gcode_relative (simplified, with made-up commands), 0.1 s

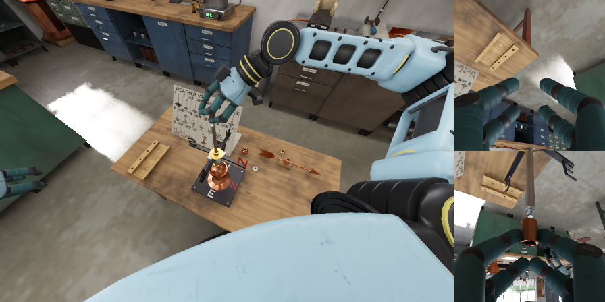R 429 -78 489, 16 67 -73, -97 23 0, 13, tips 19 -14 131, 19 15 131, -19 7 129, -19 -8 129. L 434 422 397, 50 0 -87, -1 100 0, 21, tips 19 19 131, 19 -19 131, -19 -19 131, -19 19 131. Base. Camera 119 -22 780, 51 -18 -84, -34 -94 0

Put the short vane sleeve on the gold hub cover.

T1 G91 G1 X-0.3 Y-0.4 Z-5.4 A0.2 B0.0 C0.0 S0.0
T2 G91 G1 X0.0 Y0.0 Z0.0 A0.0 B0.0 C0.0 S21.4
